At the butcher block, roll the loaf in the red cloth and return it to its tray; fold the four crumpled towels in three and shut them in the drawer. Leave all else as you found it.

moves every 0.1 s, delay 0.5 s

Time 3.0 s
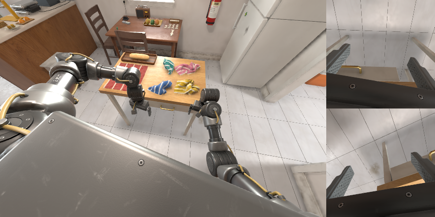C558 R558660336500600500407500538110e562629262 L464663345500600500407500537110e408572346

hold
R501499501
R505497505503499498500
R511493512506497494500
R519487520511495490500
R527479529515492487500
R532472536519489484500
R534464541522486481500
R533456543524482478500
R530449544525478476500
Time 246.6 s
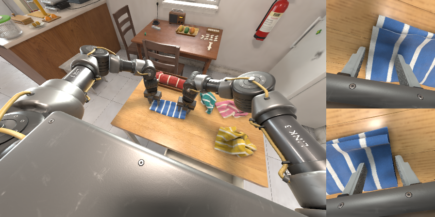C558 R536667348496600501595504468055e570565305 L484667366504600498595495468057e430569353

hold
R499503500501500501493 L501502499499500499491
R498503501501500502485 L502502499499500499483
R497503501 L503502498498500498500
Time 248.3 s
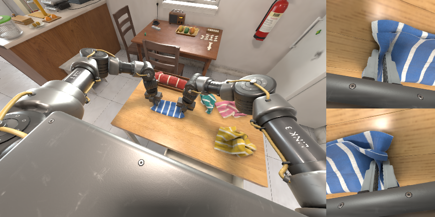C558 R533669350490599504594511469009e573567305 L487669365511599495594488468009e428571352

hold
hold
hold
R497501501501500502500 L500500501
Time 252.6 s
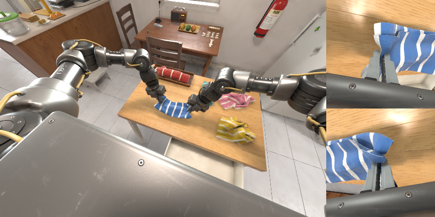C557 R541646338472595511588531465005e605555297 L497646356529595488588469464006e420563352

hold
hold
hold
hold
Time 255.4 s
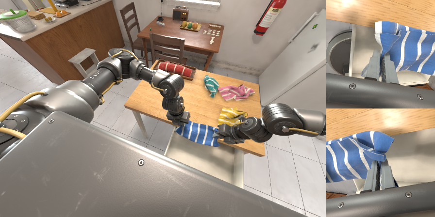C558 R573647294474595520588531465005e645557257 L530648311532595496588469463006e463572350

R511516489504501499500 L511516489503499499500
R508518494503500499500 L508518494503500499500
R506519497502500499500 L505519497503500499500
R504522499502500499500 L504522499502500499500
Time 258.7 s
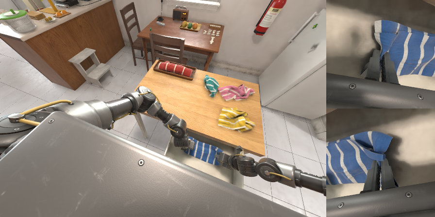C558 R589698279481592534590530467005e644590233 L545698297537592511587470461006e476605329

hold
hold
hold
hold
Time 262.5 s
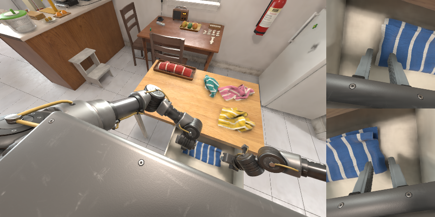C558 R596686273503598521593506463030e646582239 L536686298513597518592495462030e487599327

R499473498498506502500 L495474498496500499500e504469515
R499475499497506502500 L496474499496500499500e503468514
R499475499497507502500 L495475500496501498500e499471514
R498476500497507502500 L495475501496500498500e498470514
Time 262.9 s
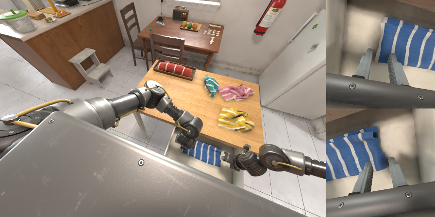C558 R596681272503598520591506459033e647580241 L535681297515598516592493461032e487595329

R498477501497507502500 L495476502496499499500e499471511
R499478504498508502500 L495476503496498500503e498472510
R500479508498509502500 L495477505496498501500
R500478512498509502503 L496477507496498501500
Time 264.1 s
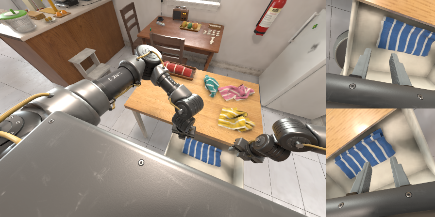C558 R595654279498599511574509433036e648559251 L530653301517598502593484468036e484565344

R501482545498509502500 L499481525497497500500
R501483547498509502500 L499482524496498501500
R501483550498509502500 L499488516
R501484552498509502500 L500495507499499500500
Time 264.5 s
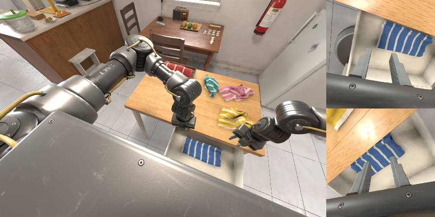C558 R595646292496600508564509424036e646553256 L529645308516599498595484472036e477558348

R502484555498509502500
R502486553498509502500
R500490537
hold
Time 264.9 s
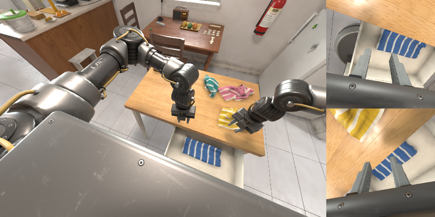C558 R596640309494600506555508417036e641547265 L529638317516599494595483476036e470552351

R500499502
hold
hold
hold
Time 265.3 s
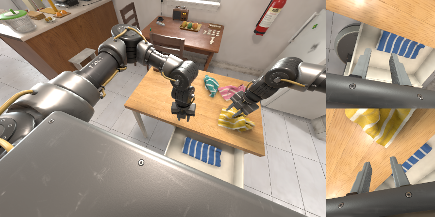C558 R596634329492600503544507410036e632544276 L529637318516598494596483476036e468552352

hold
R500501501
hold
hold
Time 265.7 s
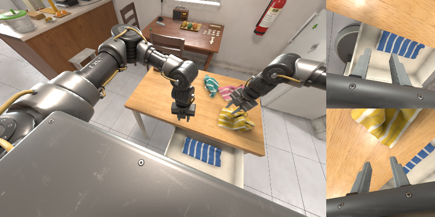C558 R596633331492600504544507410036e629544279 L529637318516598494596483476036e468552352

L500500500
hold
hold
B504500500
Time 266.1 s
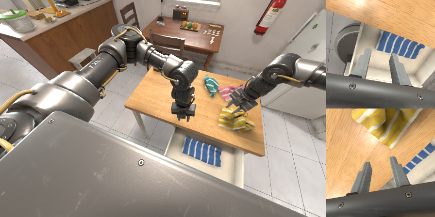C558 R597633331492600504544507410036e630544278 L529637318516598494596483476036e468552352

B514500500
L500500501 B529500500
B542500500
B552500500
B557500501
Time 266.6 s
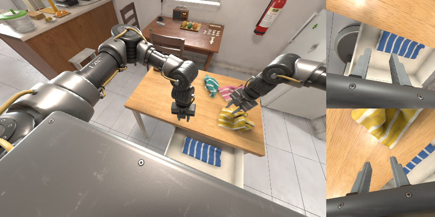C558 R597634331492600504544507410036e630544279 L529637318516598494596483476036e468552352

B558500501
B551500501
B542500500
B528500500
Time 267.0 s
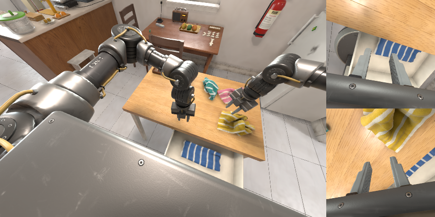C557 R597633331492600504544507410036e631544282 L529637318516598494596483476036e469552355

B513500499
B503500492
B499500477
R500498497500501500500 L500498497 B499500459
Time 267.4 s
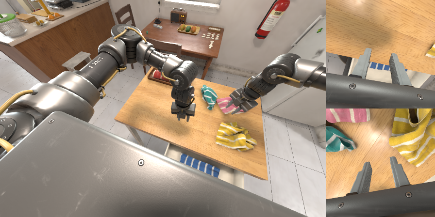C558 R596634331492600503544506410036e630544279 L529637318516598494596483476036e468552353

R503501499 B500500444
R505502500 L504501501 B500500435
B500500431
L500500498500501500500 B500500433
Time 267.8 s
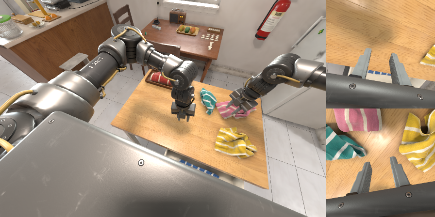C558 R596634331492600503544506410036e629544277 L529638318516598493596483476036e468552351

B500500440
B500500453
R498500501 L499500501 B500500471
hold
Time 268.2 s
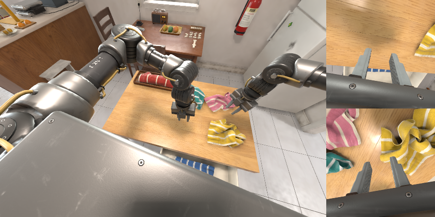C558 R597634331492600503543506410036e629544278 L529637318516598494596483476036e468552351

R497500503 L497500502500499500500
hold
hold
hold
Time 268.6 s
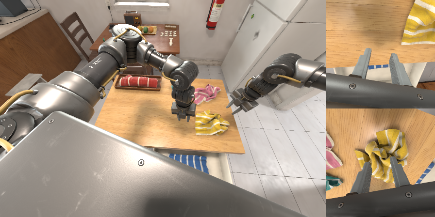C557 R597633331492600503543507410036e629544279 L529637318516599494595483476036e468552352

hold
L501500500
hold
hold
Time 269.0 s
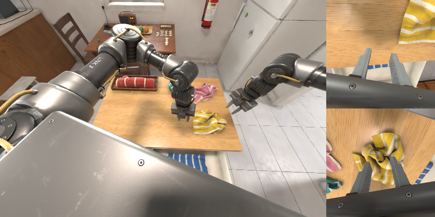C558 R597634331492600503543506410036e630544278 L529637318516599494596483476036e468552351

hold
hold
R492503510 L505505498500499501500
R484506520499500499497 L510510497501498502500
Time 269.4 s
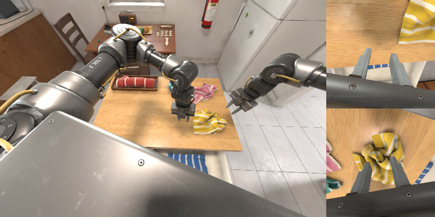C558 R597634331492600503543506410036e629544279 L529637318516599494596483476036e468552352

R478509527 L514513497501497502500
R479509526 L514513497501496502500
R481510523500500499500 L513513496500496502500
R483509520500500499497 L514512495501497502497
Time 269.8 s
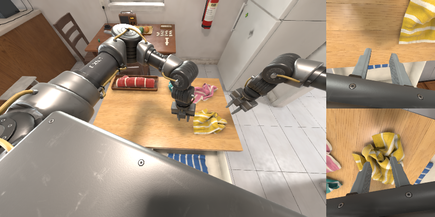C558 R597634331492600503543506410036e629544279 L529637318516599494596483476036e468552352

R484510517499500499500 L514512495501497502500
R485511516 L514512496501497502500
R486512513499500499500 L513513497501496502500
R488512510500500499497 L513513497501497502500
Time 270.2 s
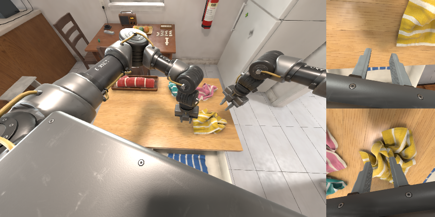C558 R590636340493600502543505410033e620546287 L533642317514599495597486480036e475554349

R489513507499500498500 L514513496501497502500
R491513504499499498500 L514512495500497502500
R492514503499499497500 L514512495500496502500
R493515503499499497500 L513513496501496502497
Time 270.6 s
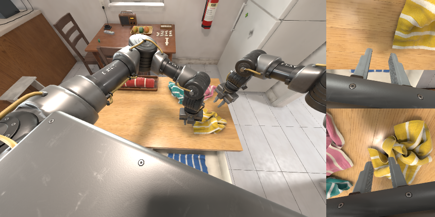C558 R584640347494600501543503410030e610549294 L539646315511599497598489484033e482558346

R493516503499499497500 L513513497501497502500
R494516502498499497497 L514512496501497501500
R495516502 L514512496501497501500
R496516501499499498500 L513512496501497502500
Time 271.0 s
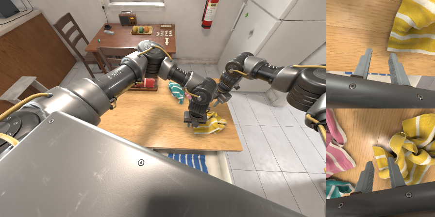C558 R579646350496600499544501410027e601554298 L545652314508600498599492489033e490562341

R498511500 L508508497
hold
R501500500500500499500 L500500500
hold
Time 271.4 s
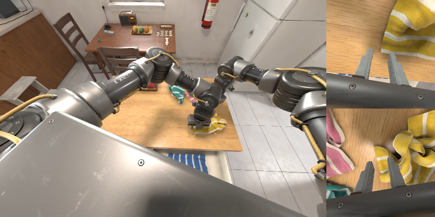C558 R577651351500600497545498411027e595557300 L549656312505600499600495493030e495565337

R499500500
hold
hold
hold
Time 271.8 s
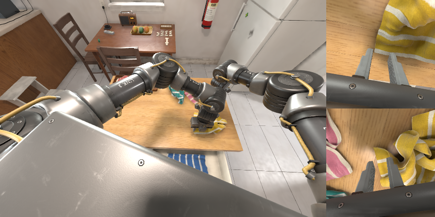C558 R576656351501600496545496411024e591560301 L553660311503600500600497495030e499567333

hold
hold
hold
R500509500 L500506500
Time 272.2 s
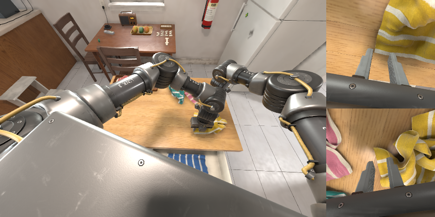C558 R576656351502600496545496411024e591560301 L553660311504600500600496495030e499567334

R500517500 L500513500
R500522500 L500516500
R500520501 L500515500
R500518501 L500513500
R499516501 L500511499
R499513500 L500509500
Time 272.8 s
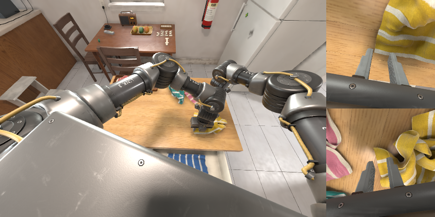C558 R576657352502600496545496411024e591561302 L553660311504600500600496495030e499567334

R500510500 L500507500
R500507500 L500505500
R500505500 L500503500
hold
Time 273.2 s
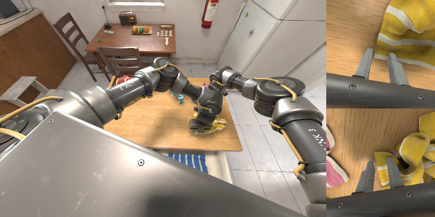C558 R576665352502600496545496411024e586568302 L553667311504600500600496495030e500572332

hold
hold
R500502499499500500496 L501502500500499499495
R501502498498500500491 L502502500500499498490
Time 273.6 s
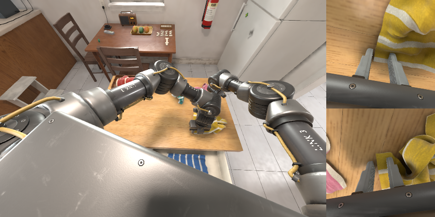C558 R576669352502600496545496411024e585570302 L553669311504600500600496495030e500573331

R501502497498500499500 L503502500500500497500
R501502496497500499486 L504502500500500497494
R502502496497500499500 L505502500500500497500
R502502497497500499496 L505502499499500497495
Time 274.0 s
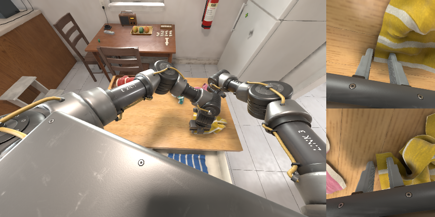C558 R576669352502600496545495411024e584570302 L553669312504600500600496495030e500573332

R503502497497500498500 L506502500499500497500
R502502497497500499495 L505502500500500497497
R502502496497500499500 L506502500500500497500
R502503497498500499500 L505502500500500497495
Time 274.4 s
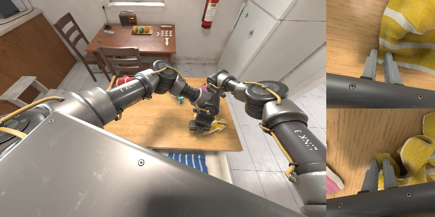C558 R576669351504600493545492411011e583571302 L554669312507600500600493495015e499573332

L505502500500500497500
R502503498 L505502500500500497500
hold
hold
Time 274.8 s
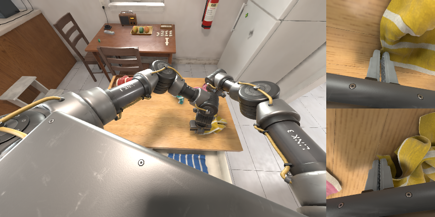C558 R577669350505599489545488412002e578572303 L555669311510599500599490495005e498574333

hold
hold
hold
hold
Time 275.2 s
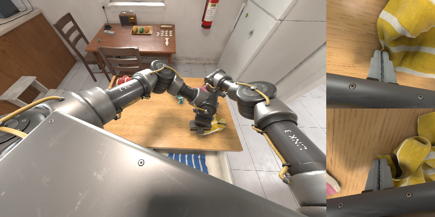C558 R577669350506599489545487412002e577572303 L556669311513599499599487495002e497574334

R502498499499501500500 L502498500500501499500
R502494499500501500500 L501494500500502500500
R501489501501502500500 L499489502501503501500
R499485501 L496485502501504502500
R497483500501502500500 L495483502501504501500e500483505
R498482500 L493482502500504501500
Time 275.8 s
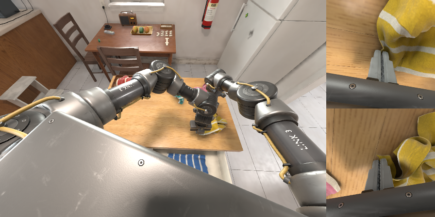C558 R577669350506599489545487412002e577572303 L556669311513599499599487495002e497574334

R499481501502502501500 L494482503500504501500
R498481501 L494481503500505502500
R498479500501503501500 L493479503500508502500
R497477499500504501500 L491477503500511502500
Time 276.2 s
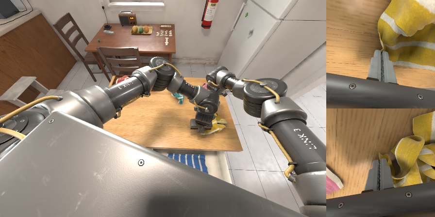C558 R577665350506599489543488411002e580569303 L555665312512599500599488491002e496572334

R497474499500505501500e509479501 L489474505500513501500
R496472499500504501500e508474501 L488473506500513501500
R496469499500504501500e508471499 L486470507500513501500
R497468498500505501500e508469499 L485469507500514501500
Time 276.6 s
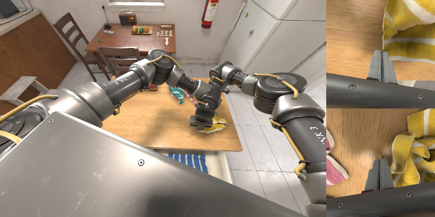C558 R576658350505599491541490410002e586563302 L553657313511599499598489485002e495565337

R496466497500505501500e506469497 L483466508500514502500
R495466497500504500500e504469498 L482466509500514502500
R495465497500504500500e503470497 L480465509500513502500e484461507
R495465497500505501500e503471496 L480465509499513501500e482457506
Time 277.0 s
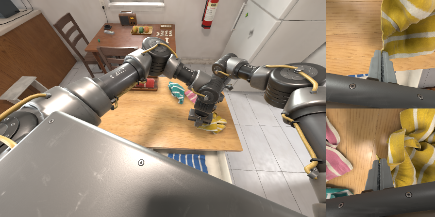C558 R575646350503600491536491407002e590553302 L548646315509600498594491467002e492555341

R495465497500505501500e503470495 L480465509499514501500
R494465497500505501500e501471495 L480466510500514501500
R493467497500504501500e499472495 L480467510500514502500
R493468496499505501500e499474494 L479468510500514502500
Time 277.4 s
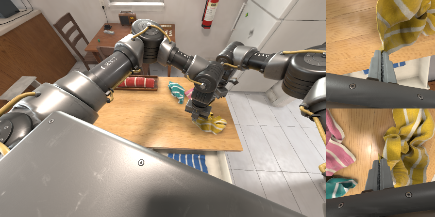C558 R573635349502600491531491405002e592544302 L543635318507600497588492452002e487547344

R492469496499506501500e497474494 L479469510499515501500
R492469495499508500500e496475494 L479469510499516500500
R490469494499508500500e495473493 L478469510499517500500
R488469493499508500500e495475493 L478469511499517501500
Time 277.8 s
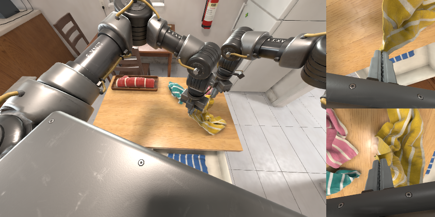C558 R571621348501600492525492403002e593532300 L535621322505600495578493437002e479532346

R486468492499509500500e495477493 L477469511499517501500
R485468491500509500500e494475492 L477468512499517501500e473470494
R484468490500509500500e493473490 L476468512499517500500e473466490
R483470489499508500500e493476491 L475469511499517500500e473469490
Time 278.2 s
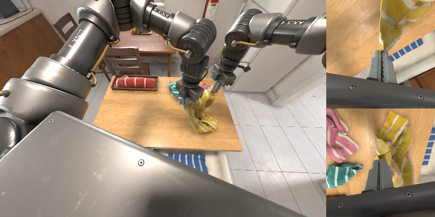C558 R568609346499600491516491402002e592522298 L527609326503600494563493423002e470522347

R482470488499509500500e493478491 L474470511499517500500e473475491
R481472488499509500500e492477490 L475472512499517501500
R481474489499509500500e492479490 L476474512499517501500
R482476489499508500500e492482492 L476476511499517501500e479479488
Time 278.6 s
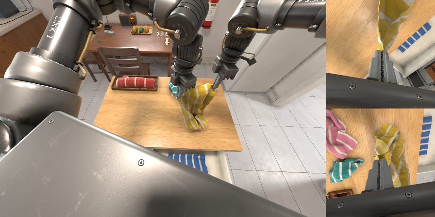C558 R563597343498600491505491401002e590512295 L518597330501600492544492411002e460512346

R481478488499508500500e493483491 L475478510499518500500e479476485
R481480488499508500500e492483491 L476480509499518500500e480478485
R480482487499508500500e492485492 L476482509499516500500e481484489
R480484488499508500500 L477485508498515500500e481490492
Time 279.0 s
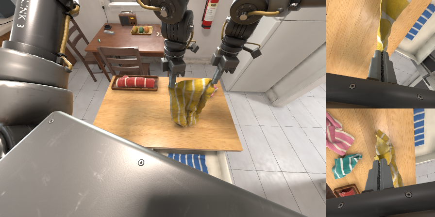C558 R555585338497599490492490401002e587501290 L508585335499600491521491403002e448500342

R479486488499508500500 L478486508498514499500
R479487488498508500500e491490495 L478487508498514499500
R478488487498508500500e489488493 L478488507499514499500
R477489485498508500500 L477489506499514499500
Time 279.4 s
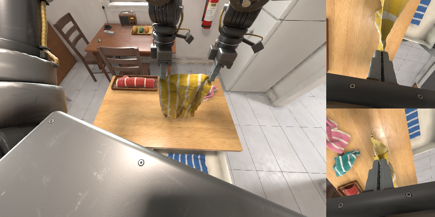C558 R549578334496599490483489402002e584496288 L499578339497599490500490401002e441493338

R476490485499507500500 L477490505499514500500
R478492486499507500500 L479492505499513500500
R486495491 L487495504499509500500
R494498496499502500500 L494499502
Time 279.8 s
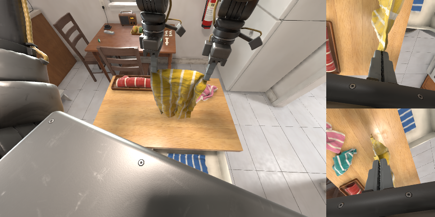C558 R541572330495599488473488405002e581492286 L491572342496599488482488402002e434490335

hold
hold
hold
R501500500
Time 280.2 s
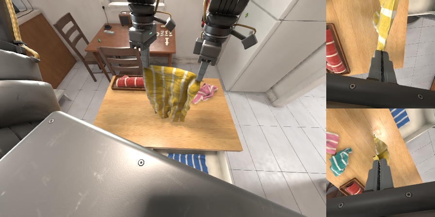C558 R532569324495599488463486408002e578489285 L482569344495599487464487408002e427487332

hold
hold
hold
hold
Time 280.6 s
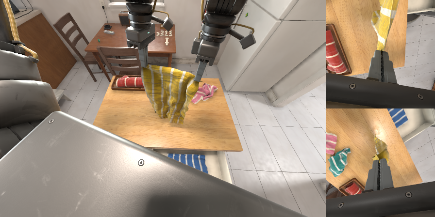C558 R531568324494599487463486408002e577489284 L482569344495599487463486408002e426487332

hold
hold
hold
hold
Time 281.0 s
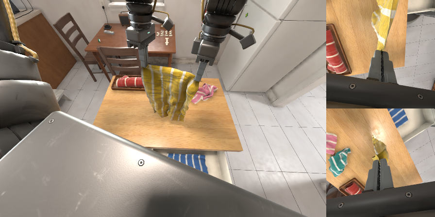C558 R531569324495599487463486408002e577489285 L482569344495599487463486408002e426487332

hold
hold
hold
hold
